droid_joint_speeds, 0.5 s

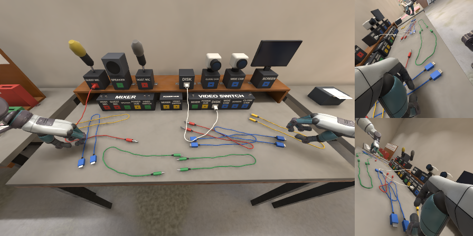R joints 126 101 -108 106 158 -46 -89, 567 -503 65, 30 40 -87, 52 69 50, 9, tips 24 37 133, 26 80 136, 9 54 93. L joints 119 94 -96 115 118 -59 -62, 529 448 31, 1 0 -100, -32 95 0, 4, tips 24 -41 134, 27 -76 136, 9 -54 93. Torso joints 328. Base. Head 0 45. Camera 248 0 480, 71 0 -71, 0 -100 0

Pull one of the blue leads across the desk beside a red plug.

[0.00, 0.00, 0.00, 0.00, 0.00, 0.00, 0.00, 0.92, 0.000, 0.000, 0.000, 0.000, 0.000, 0.000, 0.000, 0.000, 0.000, -0.06, -0.05, -0.02, 0.06, -0.07, 0.12, 0.07, 0.97, 0.000, 0.000, 0.000, 0.000, 0.000, 0.000, 0.000, 0.000, 0.000, 0.000, 0.000, 0.000, 0.000, 0.00, 0.00]
